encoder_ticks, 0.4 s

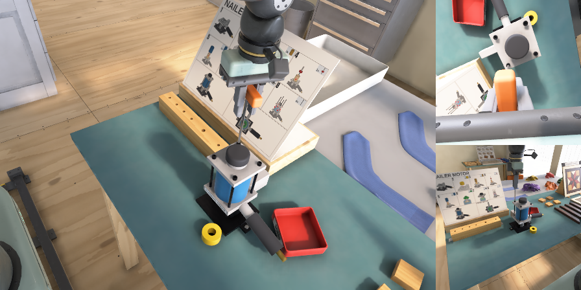R joints -13 26 -21 93 10 63 98, 570 -20 1096, 0 0 -100, -95 32 0, 19. Torso joints 574. Camera 200 -342 1474, 49 51 -71, 78 -62 9
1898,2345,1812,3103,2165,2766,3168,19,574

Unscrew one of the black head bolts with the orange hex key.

1860,2358,1760,3106,2196,2762,3412,0,574
